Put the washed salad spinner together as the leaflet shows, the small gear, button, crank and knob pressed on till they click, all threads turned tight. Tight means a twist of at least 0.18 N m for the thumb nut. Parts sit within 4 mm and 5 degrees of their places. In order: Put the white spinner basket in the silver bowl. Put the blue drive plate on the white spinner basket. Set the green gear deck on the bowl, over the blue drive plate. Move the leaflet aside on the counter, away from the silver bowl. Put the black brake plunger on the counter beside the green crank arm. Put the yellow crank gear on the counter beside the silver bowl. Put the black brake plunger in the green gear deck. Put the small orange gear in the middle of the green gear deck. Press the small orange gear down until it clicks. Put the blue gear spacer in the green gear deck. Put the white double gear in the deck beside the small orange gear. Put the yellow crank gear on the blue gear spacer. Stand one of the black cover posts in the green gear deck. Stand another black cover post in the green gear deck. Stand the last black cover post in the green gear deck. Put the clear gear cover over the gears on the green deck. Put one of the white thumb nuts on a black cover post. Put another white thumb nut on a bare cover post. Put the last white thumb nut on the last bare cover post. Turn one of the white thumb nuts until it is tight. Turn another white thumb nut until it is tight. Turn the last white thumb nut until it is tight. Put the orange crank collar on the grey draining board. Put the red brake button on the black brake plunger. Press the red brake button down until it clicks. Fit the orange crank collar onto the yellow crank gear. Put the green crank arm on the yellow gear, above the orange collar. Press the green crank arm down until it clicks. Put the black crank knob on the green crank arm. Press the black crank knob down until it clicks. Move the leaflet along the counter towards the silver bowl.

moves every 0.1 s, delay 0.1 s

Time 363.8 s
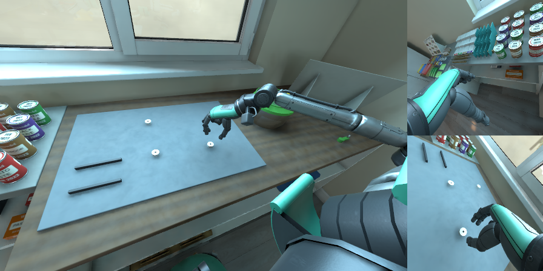C544 R519591351496600502410496543038t515521625i524574626m506573625r490540566l479540559e612538292 L368557233499600500590501457096t515512623i521394624m504394625r487393622l472396602e402572166 E465535

hold
hold
R500507500
R499514500
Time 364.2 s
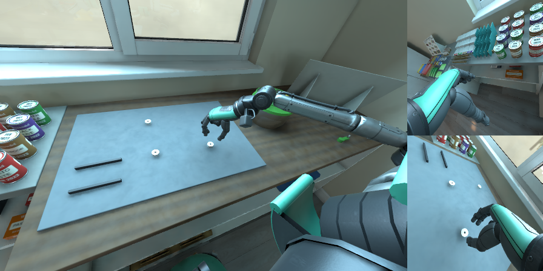C544 R519592351496600502410495543038t515521625i524574626m506573625r490540566l479540559e612538292 L368557233499600500590501457096t515512623i521394624m504394625r487393622l472396602e402572166 E465535

R499521500
R499524501
R499523501
R500518500
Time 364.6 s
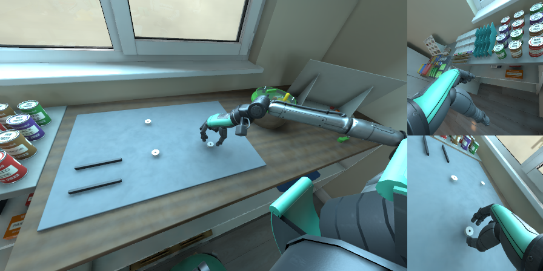C544 R518601351496600502410495543038t515521625i524574626m506573625r490540566l479540559e611537294 L368557233499600500590501457096t515512623i521394624m504394625r487393622l472396602e402572166 E465535

R500512500
R500507500e498503501
hold
hold
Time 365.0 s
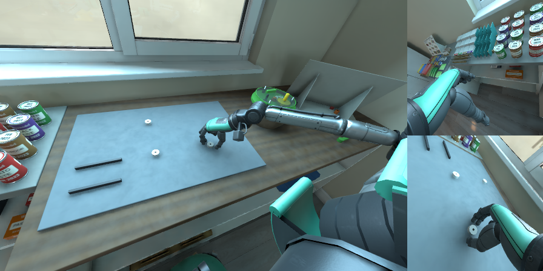C544 R518605352496600502410495543039t515520625i524574626m506573625r490540566l479540559e610537296 L368557233499600500590501457096t515512623i521394624m504394625r487393622l472396602e402572167 E465535

hold
R501502500
R502500499t500505500i500496500m500497500
Rt500507500i500493500m500495500
Rm500495500
